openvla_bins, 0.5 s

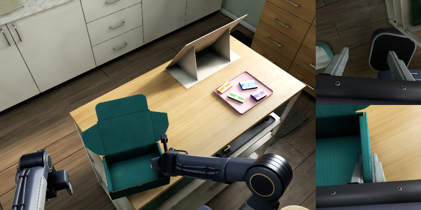R 15 227 1110, -14 16 98, 96 -22 17, 9. L -344 310 945, 1 63 77, 96 -22 17, 70. Base. Camera 1928, 0 -63 -77

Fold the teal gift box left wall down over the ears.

129 128 128 128 128 128 0 129 127 128 128 128 128 161 132 71 158
